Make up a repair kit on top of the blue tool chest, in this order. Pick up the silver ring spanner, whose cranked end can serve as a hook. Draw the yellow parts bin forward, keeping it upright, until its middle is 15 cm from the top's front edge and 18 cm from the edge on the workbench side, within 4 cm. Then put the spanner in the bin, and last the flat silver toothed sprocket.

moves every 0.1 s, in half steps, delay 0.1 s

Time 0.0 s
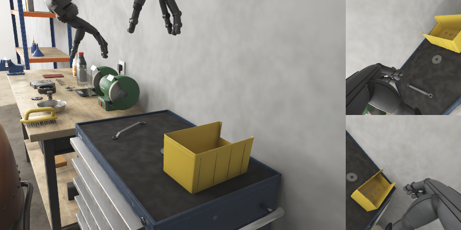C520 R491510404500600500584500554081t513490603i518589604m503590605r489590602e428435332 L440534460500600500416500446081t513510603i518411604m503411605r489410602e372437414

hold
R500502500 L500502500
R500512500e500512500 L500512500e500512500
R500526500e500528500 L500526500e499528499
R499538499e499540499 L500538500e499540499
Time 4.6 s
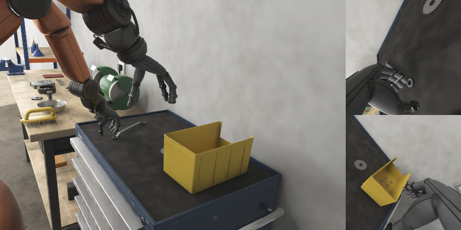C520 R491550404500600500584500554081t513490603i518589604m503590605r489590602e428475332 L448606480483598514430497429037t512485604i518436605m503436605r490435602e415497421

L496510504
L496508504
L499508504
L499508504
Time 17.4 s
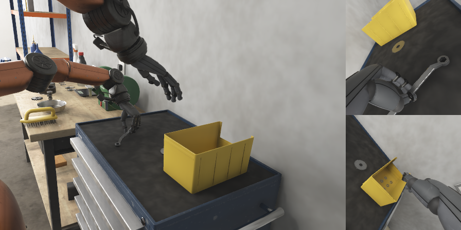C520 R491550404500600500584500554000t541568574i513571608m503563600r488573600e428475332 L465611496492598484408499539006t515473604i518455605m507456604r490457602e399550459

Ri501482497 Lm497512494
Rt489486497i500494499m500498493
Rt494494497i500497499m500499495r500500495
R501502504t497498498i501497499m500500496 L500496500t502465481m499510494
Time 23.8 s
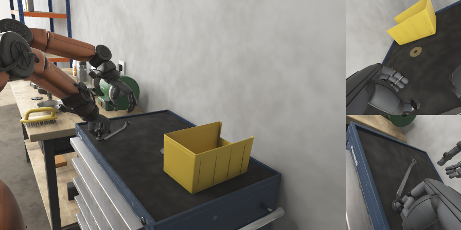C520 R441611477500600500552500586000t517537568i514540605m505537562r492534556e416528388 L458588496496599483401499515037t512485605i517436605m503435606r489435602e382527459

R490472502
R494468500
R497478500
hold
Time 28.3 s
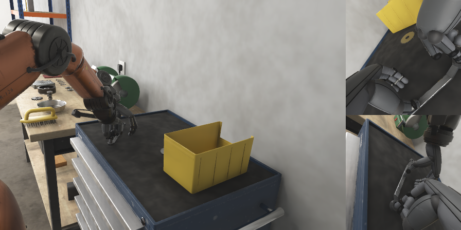C520 R454610470500600500524500597000t517537568i514540605m505537562r492534556e438521383 L460612495498598483400500509037t512485605i517436605m503435606r489435602e383537462

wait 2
R500498500
R500490500
R500480500
R501478499500500506500
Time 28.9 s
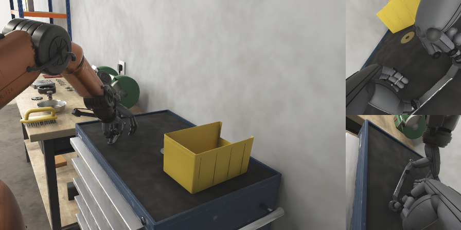C520 R454608470500600500524500597000t517537568i514540605m505537562r492534556e439520382 L460612495498598482400500509037t512485605i517436605m503435606r489435602e383537462

R504482499500500511500
R510490498502500518500
R513496498502500524500
R516498498502500527500 L497496497500500497500
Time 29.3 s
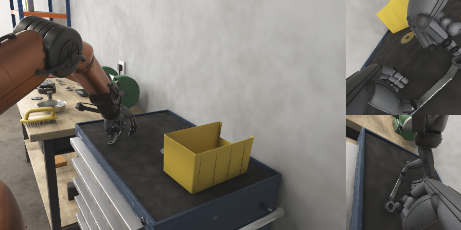C520 R455606470485599501524503597000t517537568i514540605m505537562r492534556e448521379 L460612495498598483400500509037t512485605i517436605m503435606r489435602e383537462

R513500498502500530500 L493492496
R513500498502500530500 L487494496501498496500
R514500500502500530500 L487496496500496494500
R514500500502500530500 L487500496500498494500
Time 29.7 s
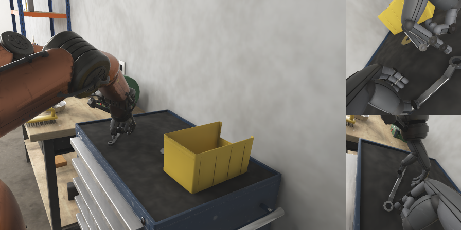C520 R457606470466594502523506597000t517537568i514540605m505537562r492534556e461529375 L458611494502598483400503507037t512485605i517436605m503435606r489435602e379536462

R516502498503500528500 L490504496499500496500
R514504497503500528500 L493508499
R511506497503500525500 L499508499
R508514500502500516500
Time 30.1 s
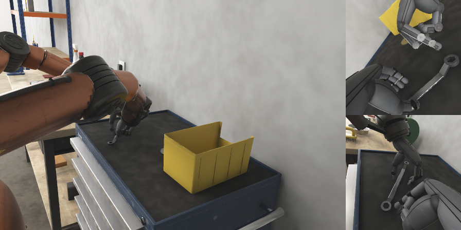C520 R459607470448585504521509597000t517537568i514540605m505537562r492534556e468539373 L457612494504598482400505507037t512485605i517436605m503435606r489435602e377536463

R504522499 L499502499
R500516500
R500506500500500500500
hold
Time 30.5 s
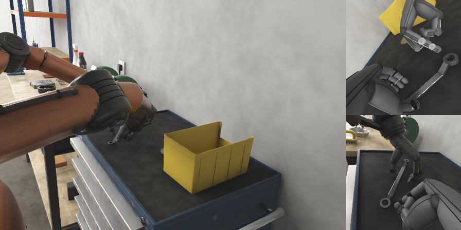C520 R460610470446584504521509597000t517537568i514540605m505537562r492534556e469543373 L457612494504598482400505507037t512485605i517436605m503435606r489435602e377537463

hold
hold
R499504499
R499508499
R499510499
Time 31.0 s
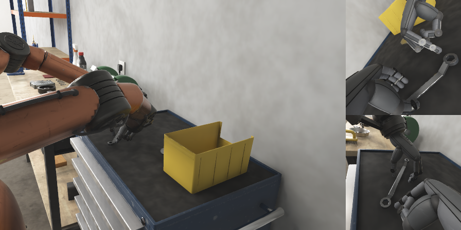C520 R460611470446584504521509597000t517537568i514540605m505537562r492534556e469543373 L457612493504598482400505507037t512485605i517436605m503435606r489435602e377537463

R499510501
R499510501
R497508500
R499510499
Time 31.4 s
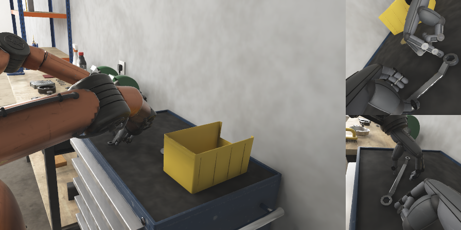C520 R459613470446584504521509597000t517537568i514540605m505537562r492534556e469545373 L457612493504598482400505507037t512485605i517436605m503435606r489435602e377537463

R501510499
R501510499
R500510500
R499498499
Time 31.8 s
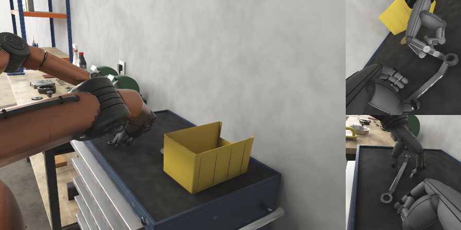C520 R460615470446584504521509597000t517537568i515539604m505537562r492534556e469546374 L457612493504598482400505507037t512485605i517436605m503435606r489435602e377537463

hold
hold
R500500500
hold
hold
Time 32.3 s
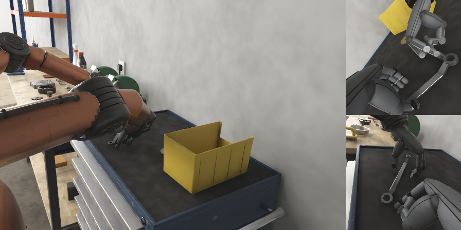C520 R459615470446584504521509597000t517537568i515540604m505537562r492534556e469546374 L457612493504598482400505507037t512485605i517436605m503435606r489435602e377537463

R493498499
R487498499
R484498502
R484498502
R489496500
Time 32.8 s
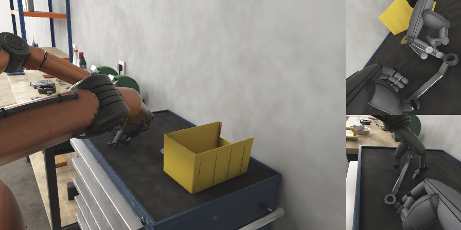C520 R457614470446584504521509597000t517537568i514540605m505537562r492534556e468545374 L457612493504598482400505507037t512485605i517436605m503435606r489435602e377537463

R490492499
R492490500
R492490500
R492492500
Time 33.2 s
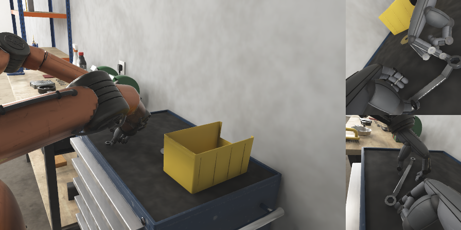C520 R455613470446584504521509597000t517537568i514540605m505537562r492534556e468543374 L457612493504598482400505507037t512485605i517436605m503435606r489435602e377537463

R493494499
R492494500
R492496500
hold
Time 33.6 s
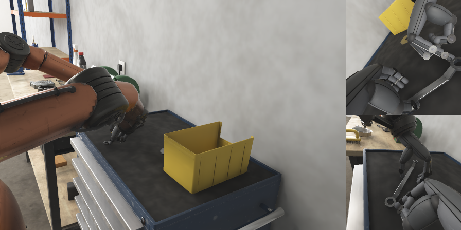C520 R453612470446584504521509597000t517537568i514540605m505537562r492534556e467541374 L457612493504598482400505507037t512485605i517436605m503435606r489435602e377537463

hold
R500498500
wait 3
R503500497 L494496494500498500500
R507502496 L489494489500496500500
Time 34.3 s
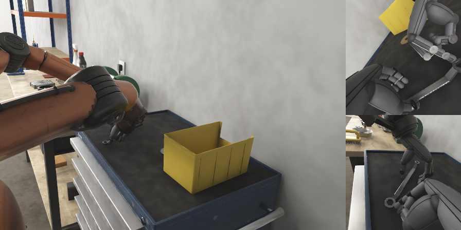C520 R453612470446584504521509597000t517537568i514540605m505537562r492534556e467541374 L457612493504598482400505507037t512485605i517436605m503435606r489435602e376536463

R507504496 L487494482500492500500
R506506497 L488496472500488500500
R501508499 L491500466500486500500
R500508500 L491500466500488500500
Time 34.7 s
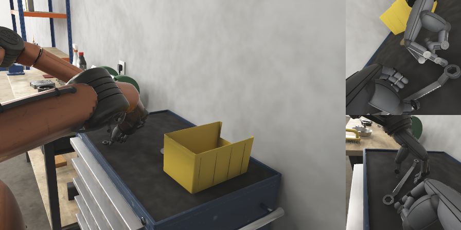C520 R454613470446584504521509597000t517537568i514540605m505537562r492534556e468542374 L454612488505598482400505499037t512485605i517436605m503435606r489435602e371530461

R500506500 L495502473500490500500
R497504500 L500504480500492500500
R494502500
R490500502
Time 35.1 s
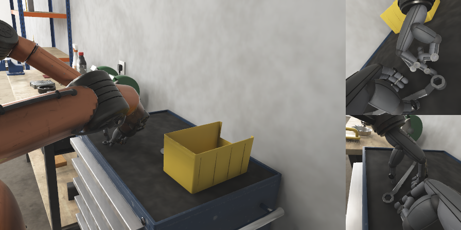C520 R454614470446584504521509597000t517537568i514540605m505537562r492534556e468543374 L453612483506598483400505493037t512485605i517436605m503435606r489435602e370527461

R490500502
R490500502
R490498502
R490498502
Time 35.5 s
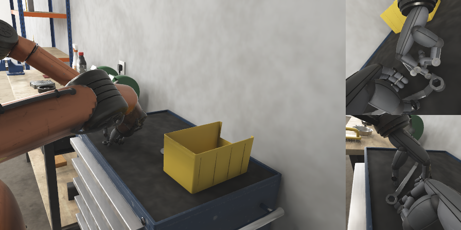C520 R452614470446584504521509597000t517537568i514540605m505537562r492534556e467543374 L453612483506598483400505493037t512485605i517436605m503435606r489435602e370527461

R493496502
R493494502
R493494502 Lt501500499
R492494500
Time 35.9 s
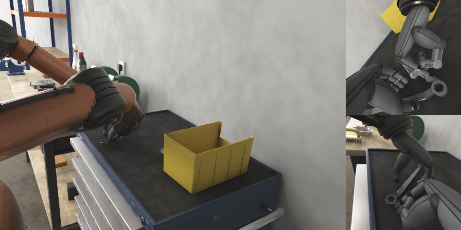C520 R450614471446584504521509597000t517537568i514540605m505537562r492534556e466542375 L453612483506598483400505493037t512486605i517436605m503435606r489435602e370527461

R492492500
R492492500
R493494502
R493496502 Lt500499500
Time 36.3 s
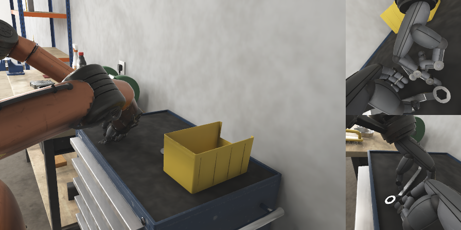C520 R449612471446584504521509597000t517537568i514540605m505537562r492534556e466540375 L453612483506598483400505493038t513486604i517436605m503435606r489435602e370527461

R496498501
R497498500
hold
hold
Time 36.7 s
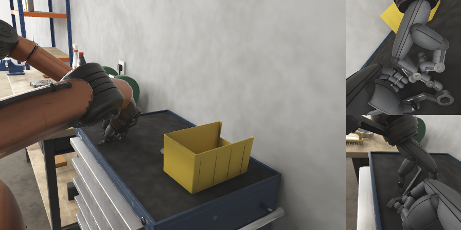C520 R448612471446584504521509597000t517537568i514540605m505537562r492534556e465540375 L453612483506598483400505493037t513485604i517436605m503435606r489435602e370527461

R504498499
R511498497
R518496495
R523494494
